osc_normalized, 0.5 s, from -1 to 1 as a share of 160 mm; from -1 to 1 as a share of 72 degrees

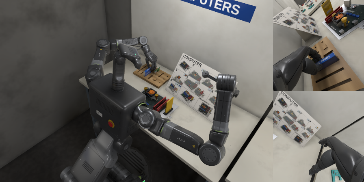R 341 -443 334, 0 0 -100, 100 0 0, 96, tips 15 -12 123, 21 106 124, 4 106 125, -13 107 122, -28 104 102. L 564 204 69, 0 0 -100, -3 100 0, 9, tips 14 -35 124, 24 -58 125, 5 -59 125, -10 -40 59, -21 -40 53. Base. Camera -500 -641 1110, 53 49 -69, 69 -73 1

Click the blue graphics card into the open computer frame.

[0.000, 0.000, 0.000, 0.000, 0.000, 0.000, -1.00, 0.000, 0.000, 0.000, 0.000, 0.000, 0.000, 0.000, 0.000, 0.000, 0.000, 0.000, 0.000, 0.000, 0.000, 0.000, -0.003, -0.003, 0.280, 0.000, 0.000, 0.000, 1.00, 0.000, 0.000, 0.000, 0.000, 0.000, 0.000, 0.000, 0.000, 0.000, -0.006, -0.010, -0.009, -0.002, -0.006, -0.008, 0.000, 0.000, 0.000]
